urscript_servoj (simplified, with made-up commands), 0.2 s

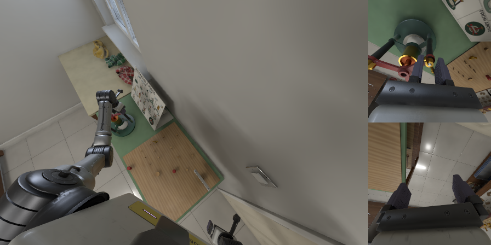R joints -58 15 -6 137 3 -78 15, 50 -250 203, 0 0 -100, 0 -100 0, 94. L joints 4 25 31 82 19 -98 -28, 358 588 207, 0 0 -100, 8 -100 0, 27. Torso joints 617. Base. Head 27 68. Camera 211 26 961, 33 17 -93, 46 -89 0
right: servoj([-1.0118, 0.2685, -0.1007, 2.3868, 0.0539, -1.3548, 0.2700])
right: rq_move(0)
left: servoj([0.0635, 0.4326, 0.5497, 1.4281, 0.3354, -1.7163, -0.4863])
left: rq_move(181)
set_torso([0.617])
set_base([0.000, 0.000, 0.0000])
set_head([0.4756, 1.1861])

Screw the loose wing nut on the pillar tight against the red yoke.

left: servoj([0.0204, 0.5024, 0.4670, 1.4269, 0.4377, -1.6823, -0.7591])
left: rq_move(184)
set_base([0.000, 0.000, 0.0001])
